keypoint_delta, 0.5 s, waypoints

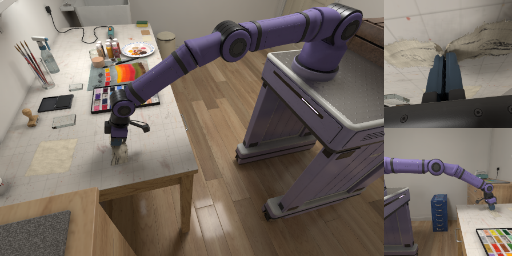R -280 608 506, -31 94 -11, 32 0 -95, 2. Camera 1404, 2 72 70, 100 -3 0

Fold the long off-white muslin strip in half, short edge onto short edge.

R526433508501500496498500505
